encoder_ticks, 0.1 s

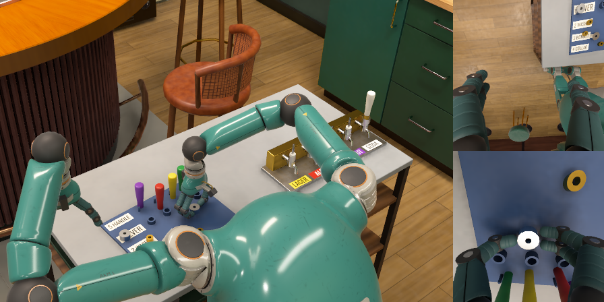R joints 114 38 -94 94 -85 71 149, 478 -8 14, 0 0 -100, -36 93 0, 32, tips 0 -25 130, 12 24 131, -12 25 131. L joints 133 124 -75 123 -58 116 -56, 276 421 307, -1 -1 -100, 0 -100 1, 126, tips 0 75 145, 12 -74 147, -12 -74 147. Torso joints 414. Base. Camera -745 634 1335, 67 -41 -62, -50 -87 4
3345,2479,975,3120,1076,2851,3738,32,0,-25,130,12,24,131,-12,25,131,3566,3462,1199,3442,1389,3364,1411,126,0,75,145,12,-74,147,-12,-74,147,414,0,0,2048

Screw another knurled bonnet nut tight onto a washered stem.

3342,2477,973,3120,1072,2848,3739,25,0,-22,130,12,19,131,-12,20,131,3566,3462,1199,3442,1389,3364,1411,126,0,75,145,12,-74,147,-12,-74,147,414,0,0,2048
